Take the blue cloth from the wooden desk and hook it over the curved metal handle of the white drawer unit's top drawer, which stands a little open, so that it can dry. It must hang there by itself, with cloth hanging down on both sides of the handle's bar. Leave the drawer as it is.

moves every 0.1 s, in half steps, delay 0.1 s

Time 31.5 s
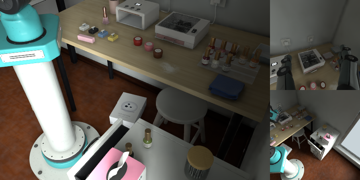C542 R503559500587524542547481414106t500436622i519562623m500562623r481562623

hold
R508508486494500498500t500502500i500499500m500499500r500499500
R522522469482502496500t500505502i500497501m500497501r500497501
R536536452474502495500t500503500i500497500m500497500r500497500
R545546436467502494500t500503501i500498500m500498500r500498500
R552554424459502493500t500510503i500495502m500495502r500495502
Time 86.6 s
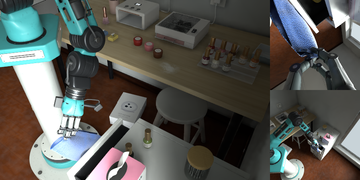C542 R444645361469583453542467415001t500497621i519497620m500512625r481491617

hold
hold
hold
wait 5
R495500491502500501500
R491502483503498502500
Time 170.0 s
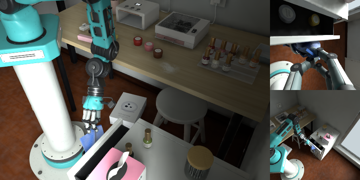C542 R457669385487576436455438435000t500501619i519496620m500515626r481491617

hold
hold
hold
hold
hold
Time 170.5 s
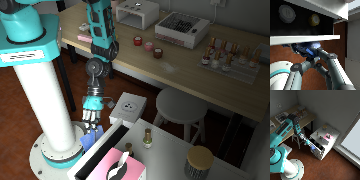C542 R457669385487576436455438435000t500501619i519496620m500515626r481491617

hold
R497498500500500503500
R486488502503494512500
R473478505504488524500
R464484510505484529500
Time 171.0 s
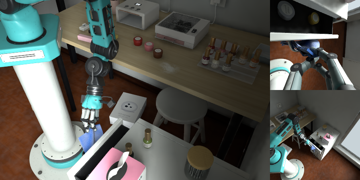C542 R455667385484576437461436433000t500501619i519496620m500515626r481491617

R462494513505480527500
R459510516503478522500
R462522519501476518500
R467532520500478513500
R472538519499484507500
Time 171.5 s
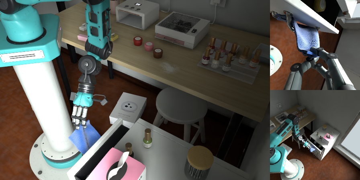C542 R445668389480574436488433427000t500501619i519496620m500515626r481491617

R476542514498488503500
R480544512499488502500
R485546509500490500500
R489548507498494499500
R495550503498496499500
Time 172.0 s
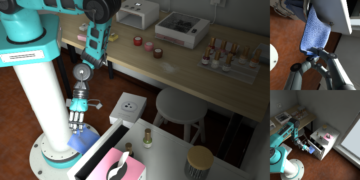C542 R439680393485573433499432427000t500501619i519497620m500515626r481491617

R502550501
R504548498
R504544498
R502526497
R501508498
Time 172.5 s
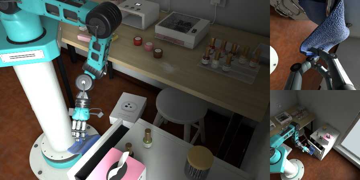C542 R439694393487572432500431427000t500501619i519497620m500515626r481491617

hold
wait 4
Ri500494497
Rt500506495i500502500m500484493r500509503
Rt500487502i500517503m500500497r500522506
Rt500473503i500523503m500511497r500533506
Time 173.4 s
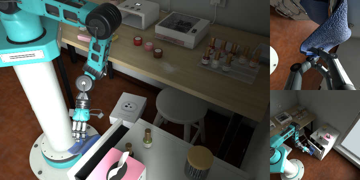C542 R440695393487572432500431427000t500501619i519497620m500515626r481495619

Rt500472503i500530503m500512497r500527503
Rt500471502i500526501m500513498r500518501
Rt500486500i500515500m500507499
Rt500495500i500504500m500502500
R500498503r500503500
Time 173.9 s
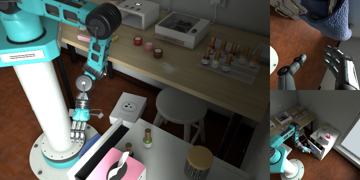C542 R439695393487572432500432427041t500471622i519528623m500528623r481525623

R495490516500498503500t500498500i500501500m500502500r500504500
R490480533503496505500t500498500m500502500
R489470540503494505500t500496500i500504500m500504500r500504500
R489466540502492504500
R490462538502490504500i500502500
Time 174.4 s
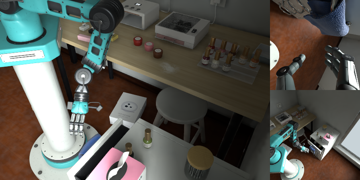C542 R438689400487573433505433426046t500469622i519530623m500530623r481530623

R494460536502488504500
R496460535502488504500
R494460533502488504500
R495462532502490504500
R496468528502490504500
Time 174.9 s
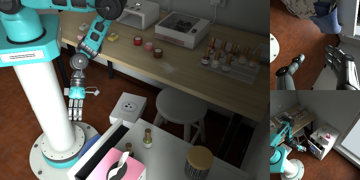C542 R436678410492574433516435426049t500467622i519531623m500531623r481531623

R498482516
R499494504
hold
hold
hold
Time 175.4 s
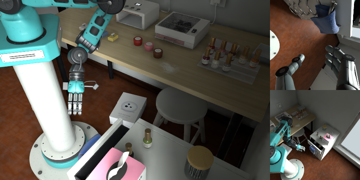C542 R436675413494574433519435426049t500467622i519531623m500531623r481531623

hold
hold
hold
hold
hold
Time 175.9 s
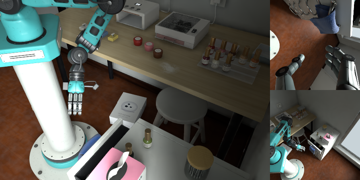C542 R436675413494574433519435426049t500467622i519531623m500531623r481531623

hold
hold
hold
hold
R503478500500502500500
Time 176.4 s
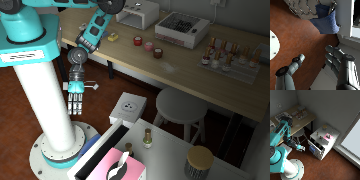C542 R436675413494574433519435426049t500467622i519531623m500531623r481531623

R506452499500504500500
R508436499500504500500
R511426499500506500500
R511420499500506500500
R511420499500506500500
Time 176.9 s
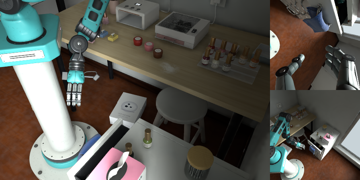C542 R438659412491574434516436425049t500467622i519531623m500531623r481531623

R510422497500506500500
R511426496500506500500
R510438497500506500500
R507454498
R503474500
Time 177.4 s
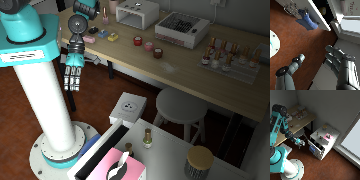C542 R441640412488575435512436424049t500467622i519531623m500531623r481531623

hold
hold
hold
hold
hold
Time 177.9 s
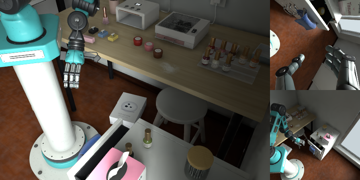C542 R441637412488575435512436424049t500467622i519531623m500531623r481531623

hold
hold
hold
hold
hold
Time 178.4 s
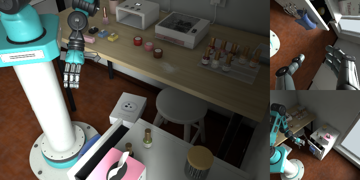C542 R441638412488575435512436424049t500467622i519531623m500531623r481531623

done
